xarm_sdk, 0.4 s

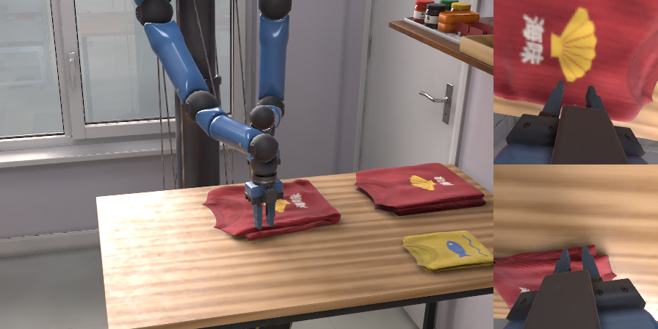R 667 -115 59, 1 2 -100, -1 -100 -2, 26. L 430 7 47, 10 0 -99, -16 -99 -2, 44. Base. Camera 2157 -887 944, -83 40 -39, 43 90 1
right.set_servo_cartesian([667.4, -114.8, 59.5, -179.0, -0.4, -0.6])
right.set_gripper_position(231)
left.set_servo_cartesian([429.9, 6.8, 46.9, -179.1, -5.8, -9.3])
left.set_gripper_position(397)
base.move(0.0, 0.0, 0.0)

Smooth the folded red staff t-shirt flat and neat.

right.set_servo_cartesian([668.6, -126.1, 46.5, -179.7, -0.3, -0.6])
left.set_servo_cartesian([429.0, 3.9, 29.3, -179.7, -5.9, -9.3])
base.move(0.0, 0.1, 0.0)
